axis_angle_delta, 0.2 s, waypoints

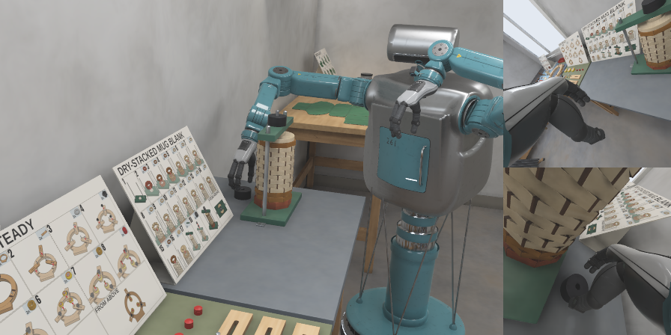R 605 -274 53, 0 0 -100, 94 34 0, 67, tips 15 6 124, 21 87 125, 4 88 125. L 417 180 303, 0 0 -100, -100 0 0, 63, tips 15 -8 124, 21 -86 126, 5 -86 126. Base. Camera 1641 1019 652, -60 -73 -31, -78 63 4

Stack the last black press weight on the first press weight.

right position: -0.1 -0.1 -2.2; rotation: -0.08 0.97 -0.24 0.1; gripper: 5.7; thumb: 0.0 0.5 0.0; index: 0.0 -0.5 0.0; middle: 0.0 -0.5 0.0
left position: 0.0 0.0 0.0; gripper: 6.3; thumb: 0.0 0.1 0.0; index: 0.0 0.0 0.0; middle: 0.0 0.0 0.0
base: 0.0 0.0 0.0
